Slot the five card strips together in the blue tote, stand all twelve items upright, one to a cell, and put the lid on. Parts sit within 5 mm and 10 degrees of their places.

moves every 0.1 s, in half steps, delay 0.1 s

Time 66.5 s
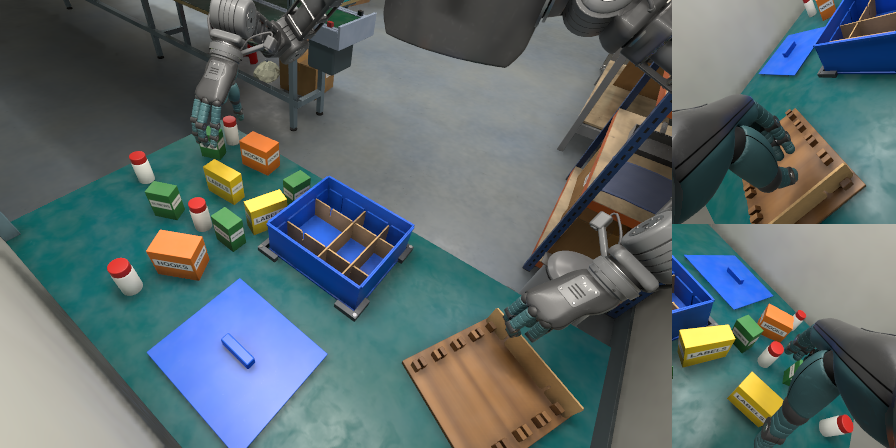C547 R448612420500600500463500407096t515488623i521606624m504606625r487607622e473602522 L593628309499600499593501538017t515469625i524438625m506437626r490460566e680559376

L526536480499488498500
L506528494
hold
hold
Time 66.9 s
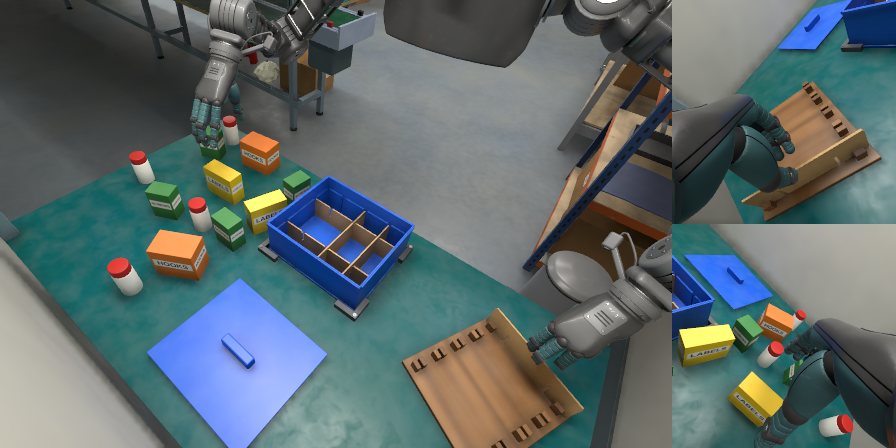C547 R447612420500600500463500407096t515488623i521606624m504606625r487607622e473602522 L596633307500600499590501543017t515469625i524438625m506437626r490460566e680560377

L500500500500500500500
L500502500
L500514500
L501528502t500494500i500504500m500506500
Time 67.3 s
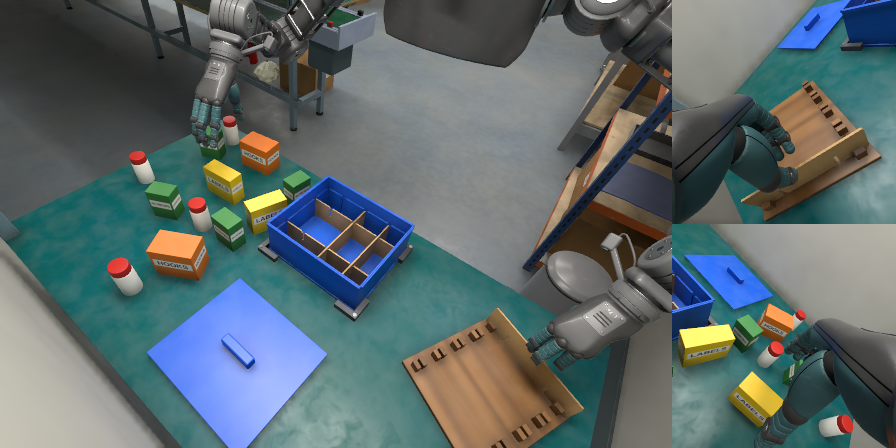C547 R447612420500600500463500407096t515488623i521606624m504606625r487607622e473602522 L596633307500600499590501543017t515469625i524438625m506437626r490460566e679561377

L499534503
L498532501t500494500i500505500m500506500
L500522500t500495500i500505500m500506500
L500512500t500495500i500505500m500506500
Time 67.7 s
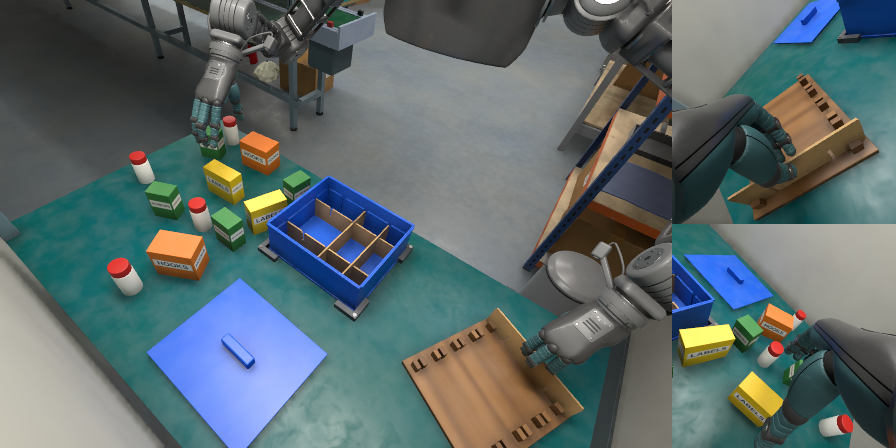C547 R447612420500600500463500407096t515488623i521606624m504606625r487607622e473602522 L596640307500600499590500543005t515463625i524442625m506444626r490460566e678564376

Lt500495500i500505500
Lt500498499m500502499
Lt501489496i499503498m499505497r500500499
Lt502481492i498506497m499509495r500500497
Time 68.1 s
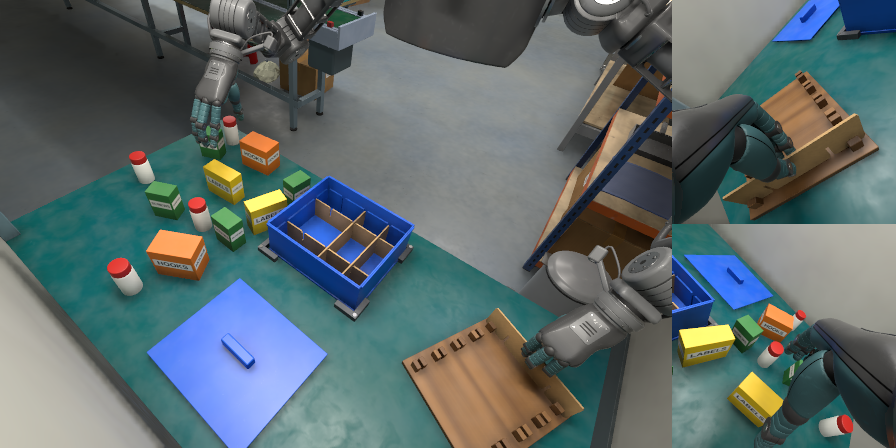C547 R447612420500600500463500407096t515488623i521606624m504606625r487607622e473602522 L596641307500600499590501543000t515462625i524447626m506447626r490460566e678564376

Lt503475489i497509495m499512493
Lr500500497
L500496500t503478490r500500497
L500480500
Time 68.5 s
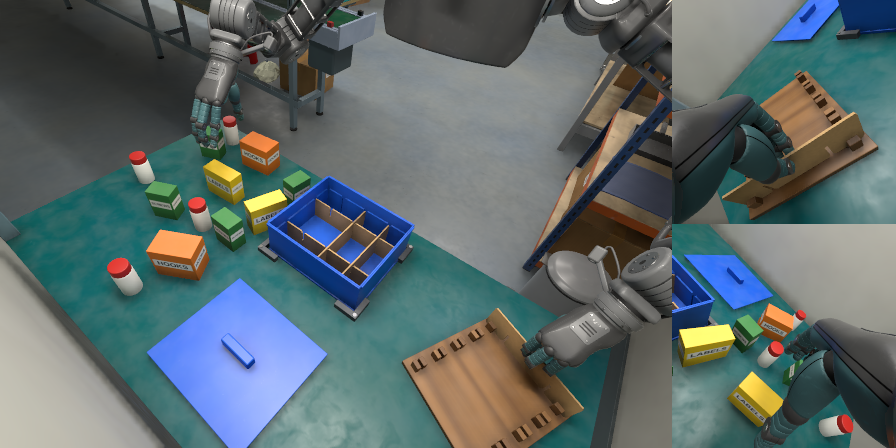C547 R447612420500600500463500407096t515488623i521606624m504606625r487607622e473602522 L596641307500600499590501543000t515459624i523447625m507447626r490460562e678564376

L500458500r500500497
L493430504500502500500
L485412514500504500500r500499497e513462499
L462418529500510500500e506468494
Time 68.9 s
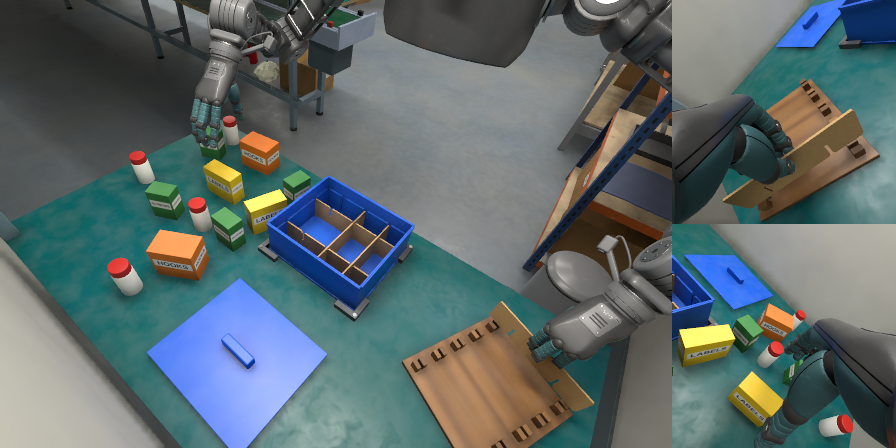C547 R447612420500600500463500407096t515488623i521606624m504606625r487607622e473601522 L595630308500600499591501542000t515459624i523446625m507447625r490460559e681558377

L441438546500518500500e494488490
L425464558500522500500t502478491r500499499e483512487
L419486563502522499500
L415496565503524501500
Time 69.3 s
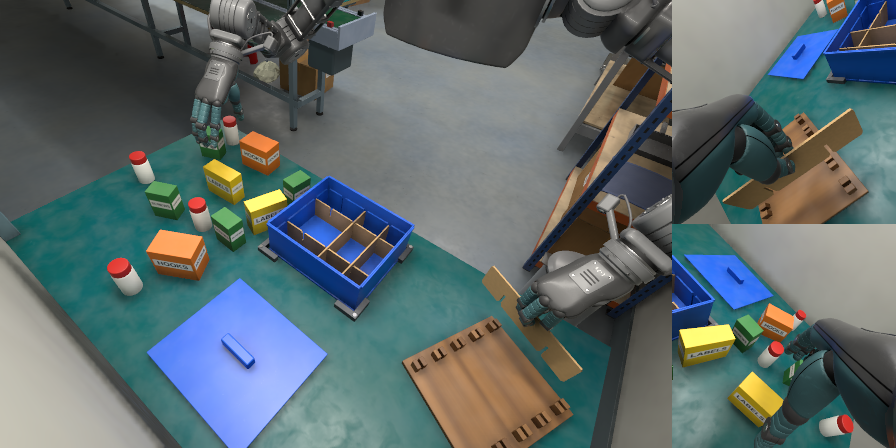C547 R447612420500600500463500407096t515488623i521606624m504606625r487607622e473602522 L581618318500600499596500530000t515459624i523446625m507447625r490458557e677559374

L415498565501524502500r500499499
L415500565500524500500
L415500565500524500500
L416500563501524502500
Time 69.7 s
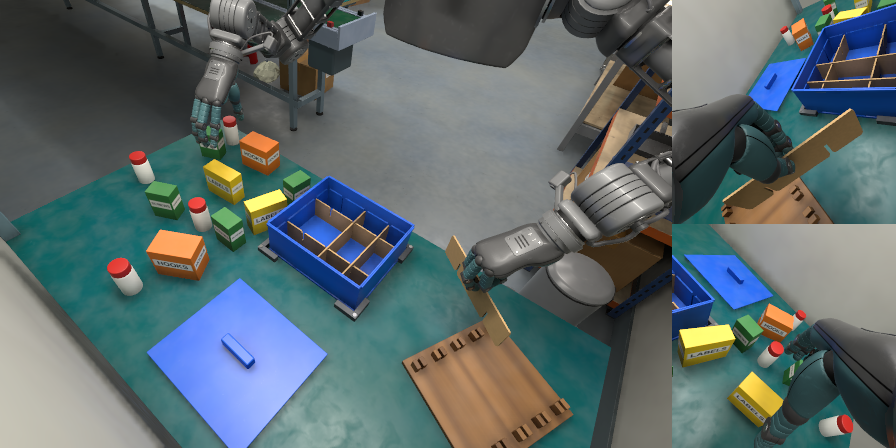C547 R448612420500600500463500407096t515488623i521606624m504606625r487607622e473602522 L563618333500600499599500512000t515459624i523446625m507447625r490457556e668567369

L417500564501524502500
L417500564500524500500e436526477
L415498565500524500500
L416498563498524501500
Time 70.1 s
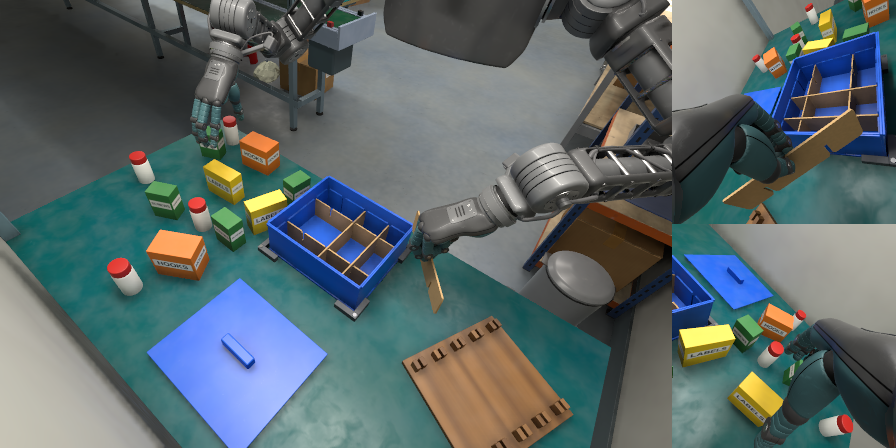C547 R447612420500600500463500407096t515488623i521606624m504606625r487607622e473602522 L542618349499600500600501491000t515459624i523446625m507447625r490457556e653573364

L417500564500524500500
L417500564500522500500
L415500565501522502500
L417498564501524502500
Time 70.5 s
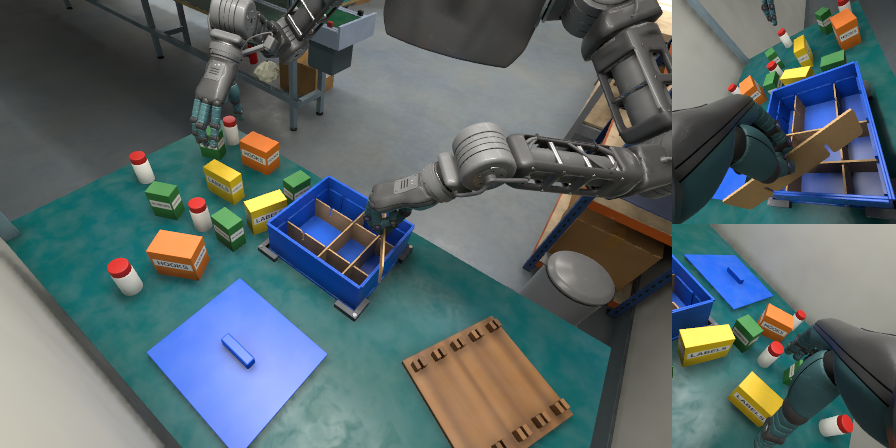C547 R447612420500600500463500407096t515488623i521606624m504606625r487607622e473602522 L526618361499600500597501476000t515459624i523446625m507447625r490457556e635578362

L417500564500524500500
L417498564498524501500
L422500561498522501500e412498505
L438498548500518500500
